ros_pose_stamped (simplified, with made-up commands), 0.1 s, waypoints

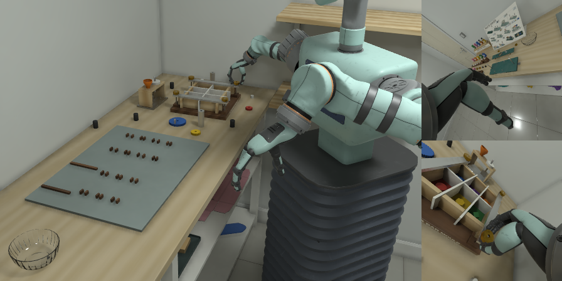R -56 -761 89, 0 3 -100, 64 -77 -2, 30, tips 12 18 104, 20 61 106, 5 60 105. L 483 315 362, 0 0 -100, -100 0 0, 81, tips 13 10 103, 18 -89 104, 3 -90 105. Base. Camera 876 921 828, -38 -79 -48, -91 42 2
right_pose: {position: {x: -0.0560, y: -0.7612, z: 0.0892}, orientation: {x: -0.940, y: -0.340, z: -0.003, w: 0.012}}
right_gripper: {position: 0.0296}
right_thumb: {thumb_x: 0.0124, thumb_y: 0.0180, thumb_z: 0.1044}
right_index: {index_x: 0.0200, index_y: 0.0606, index_z: 0.1059}
right_middle: {middle_x: 0.0050, middle_y: 0.0598, middle_z: 0.1052}
left_pose: {position: {x: 0.4827, y: 0.3155, z: 0.3615}, orientation: {x: 0.707, y: -0.707, z: 0.001, w: 0.001}}
left_gripper: {position: 0.0806}
left_thumb: {thumb_x: 0.0127, thumb_y: 0.0103, thumb_z: 0.1033}
left_index: {index_x: 0.0178, index_y: -0.0890, index_z: 0.1043}
left_middle: {middle_x: 0.0034, middle_y: -0.0895, middle_z: 0.1053}
base: {forward: 0.0000, left: 0.0000, turn_left: 0.000}

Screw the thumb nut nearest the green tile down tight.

right_pose: {position: {x: -0.0546, y: -0.7614, z: 0.0899}, orientation: {x: -0.851, y: -0.525, z: -0.004, w: 0.008}}
right_gripper: {position: 0.0294}
right_thumb: {thumb_x: 0.0127, thumb_y: 0.0186, thumb_z: 0.1045}
right_index: {index_x: 0.0200, index_y: 0.0599, index_z: 0.1059}
right_middle: {middle_x: 0.0050, middle_y: 0.0599, middle_z: 0.1052}
left_pose: {position: {x: 0.4832, y: 0.3144, z: 0.3616}, orientation: {x: 0.707, y: -0.707, z: 0.000, w: 0.001}}
base: {forward: -0.0001, left: -0.0002, turn_left: 0.000}
